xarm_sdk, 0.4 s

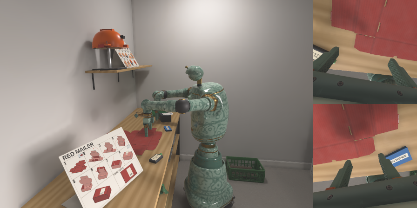R 455 -96 141, 2 9 -100, -26 -96 -9, 59. L 544 225 143, -2 -9 -100, -27 -96 9, 110. Base. Camera 562 1564 668, -6 -97 -23, -100 7 -3
right.set_servo_cartesian([454.9, -96.4, 141.0, -174.8, 0.0, -15.0])
right.set_gripper_position(456)
left.set_servo_cartesian([544.0, 224.8, 142.9, 174.7, -0.6, -15.8])
left.set_gripper_position(850)
base.move(0.0, 0.0, 0.0)

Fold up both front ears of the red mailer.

right.set_servo_cartesian([454.3, -96.6, 113.7, -174.8, -0.5, -15.0])
left.set_servo_cartesian([543.6, 225.3, 116.0, 174.7, -0.5, -15.8])
base.move(0.2, -0.2, 0.0)
